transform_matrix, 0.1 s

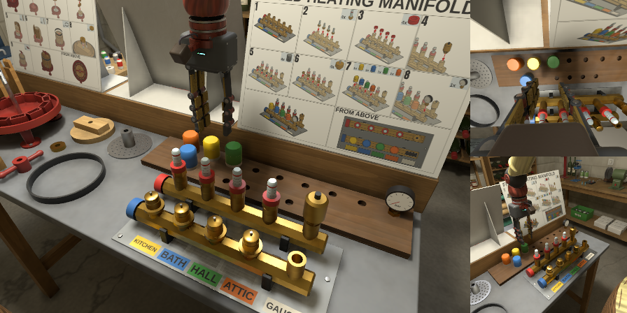R 607 -174 1002, -1 0 -100, -27 -96 1, 46. Base. Camera 86 -332 1322, 78 17 -60, 21 -98 -2
matrix: 0.963 -0.270 -0.011 0.607 -0.270 -0.963 -0.005 -0.174 -0.009 0.007 -1.000 1.002; gripper: 0.046
base: 0.000 0.000 0.000

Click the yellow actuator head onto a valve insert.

matrix: 0.963 -0.269 0.000 0.647 -0.269 -0.963 -0.002 -0.153 0.000 0.002 -1.000 0.976
